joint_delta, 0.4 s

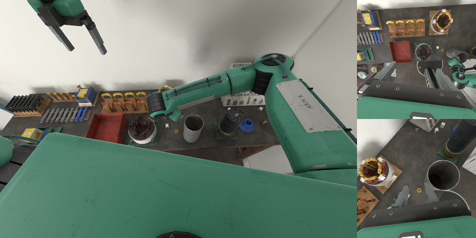R joints 86 -3 -107 105 62 -100 -38, 455 81 220, 44 -27 -85, -51 -86 1, 44. L joints -16 121 30 114 122 -88 36, 459 388 524, 0 0 -100, 0 -100 0, 110. Torso joints 752. Base. Camera 120 17 746, 49 9 -86, 18 -98 0

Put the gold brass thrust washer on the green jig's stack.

R400460442384451524570500 L501500500500500500500500 B500500500
